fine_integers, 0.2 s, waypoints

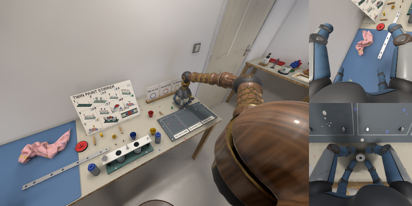R 687 -638 19, 0 0 -100, 71 71 0, 49, tips 0 -34 179, 35 0 179, 0 35 179, -35 0 179. L 556 535 310, 66 -53 -54, -56 -82 12, 195, tips 0 110 179, 110 0 179, 0 -110 179, -110 0 179. Base. Camera 108 -40 771, 64 -35 -68, -48 -88 0
68709,-63822,1874,-12050,-29006,-37,4940,0,-3444,17864,3459,-32,17897,-13,3455,17902,-3486,-15,17903,55561,53541,31041,23726,-6551,12381,19540,0,10978,17882,10984,2,17878,0,-10975,17883,-10981,-1,17880,0,0,0

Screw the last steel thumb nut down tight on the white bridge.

68757,-63785,1923,-12050,-29001,-38,3401,0,-2641,17866,2617,-32,17907,-14,2563,17912,-2592,-14,17913,55574,53547,31054,23672,-6590,12329,19540,0,10979,17881,10987,0,17877,0,-10987,17877,-10987,-4,17877,15,-27,-9
